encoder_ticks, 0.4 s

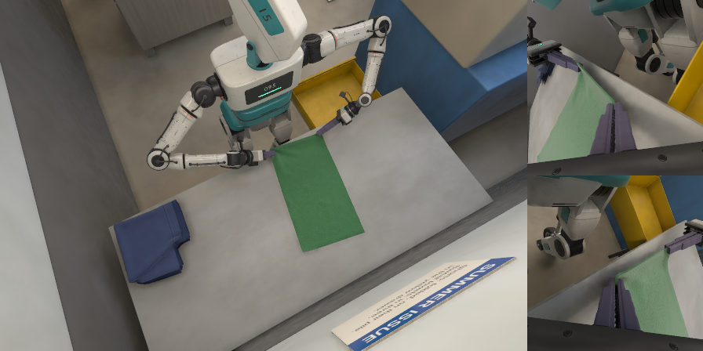R joints 43 62 -83 131 80 -36 -96, 252 -42 831, -6 74 -66, 52 59 61, 3. L joints -64 91 19 117 144 -44 -167, 262 221 839, -2 -82 -57, -56 48 -67, 3. Torso joints 368. Base. Camera 770 -307 2154, -31 13 -94, 44 90 -2
2536,2756,1104,3538,2963,1633,955,3,1325,3087,2267,3376,3688,1551,146,3,368,0,0,2048

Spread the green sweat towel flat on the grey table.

2537,2755,1104,3536,2968,1631,949,0,1325,3093,2267,3374,3694,1553,144,0,368,0,0,2048
